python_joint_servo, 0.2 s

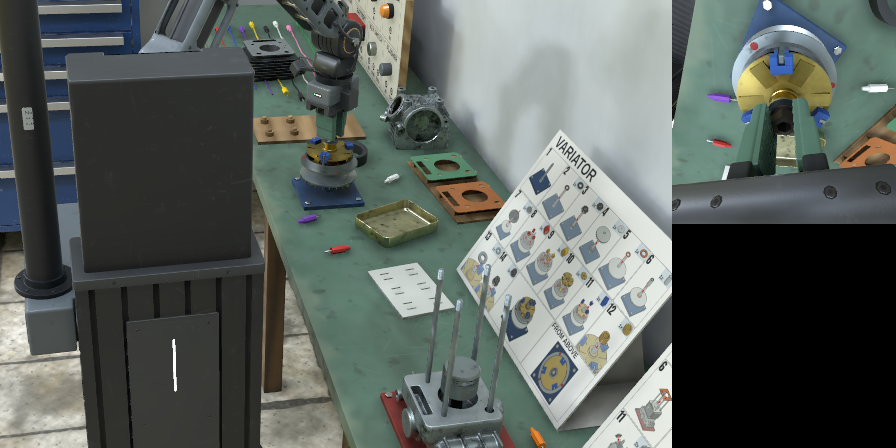R joints 55 28 105 1 48 86, 320 -366 138, 0 1 -100, 62 -78 0, 18. Torso joints 483. Base. Camera -1361 122 946, 83 -25 -50, -26 -96 6
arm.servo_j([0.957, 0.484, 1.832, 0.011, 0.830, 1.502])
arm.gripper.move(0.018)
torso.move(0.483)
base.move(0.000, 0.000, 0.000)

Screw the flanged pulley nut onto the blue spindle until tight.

arm.servo_j([0.958, 0.488, 1.821, 0.001, 0.842, 1.952])
arm.gripper.move(0.000)
